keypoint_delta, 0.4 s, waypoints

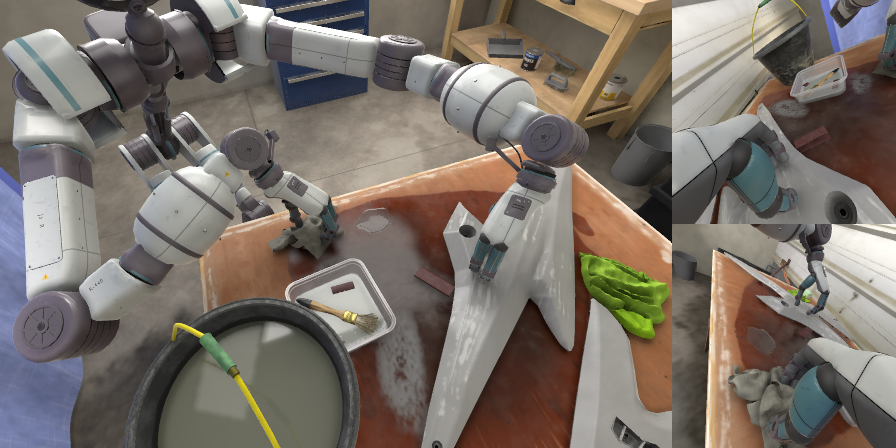R -91 636 503, 0 100 0, 92 0 -39, 51, tips 22 21 153, 30 92 155, 6 92 155. L 280 607 385, -1 100 -2, 53 2 85, 44, tips 22 -26 153, 30 -90 154, 6 -90 154. Camera 668, -4 78 62, 100 6 0

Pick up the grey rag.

R500500500512500495488500505t500506500i500492500m500492500 L500500500498500496503500504t500500500i500500500m500500500
